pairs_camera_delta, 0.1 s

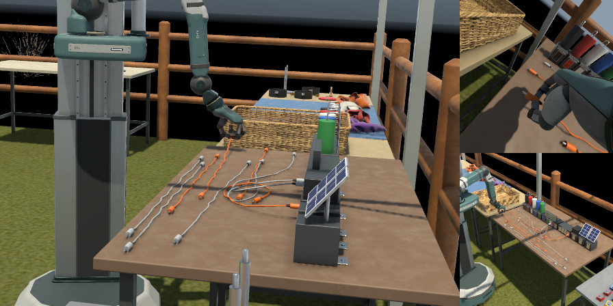R 7 -46 2426, -2 93 36, 98 10 -19, 0, tips 17 36 105, 19 56 107, 7 44 63. Base. Camera 498, 4 -98 -21

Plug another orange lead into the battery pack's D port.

position x=-18 y=-11 z=-51 rotation rx=+2.5 ry=+9.1 rz=+3.3 thumb thumb_x=+3 thumb_y=+21 thumb_z=-13 index index_x=+5 index_y=-21 index_z=-15 middle middle_x=+0 middle_y=+0 middle_z=+0
